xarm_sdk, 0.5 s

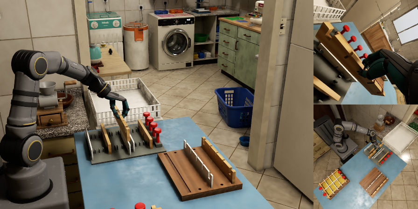R 429 261 160, 5 -19 -98, 100 -1 5, 8, tips 13 29 104, 21 49 105, 6 50 106. Base. Camera 190 -1015 752, 28 88 -39, 95 -31 -2
arm.set_servo_cartesian([429.1, 261.2, 159.7, 177.2, 10.7, 89.1])
arm.set_gripper_position(86)
arm.move_thumb(12.8, 28.7, 104.2)
arm.move_index(20.6, 49.2, 105.5)
arm.move_middle(5.5, 49.6, 105.6)
base.move(0.0, 0.0, 0.0)

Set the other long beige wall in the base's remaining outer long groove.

arm.set_servo_cartesian([514.8, 168.4, 158.8, 176.9, 12.4, 88.9])
arm.set_gripper_position(0)
arm.move_thumb(13.7, 33.7, 103.2)
arm.move_index(20.1, 46.6, 104.7)
arm.move_middle(5.3, 46.7, 104.5)
base.move(0.0, -0.1, 0.0)
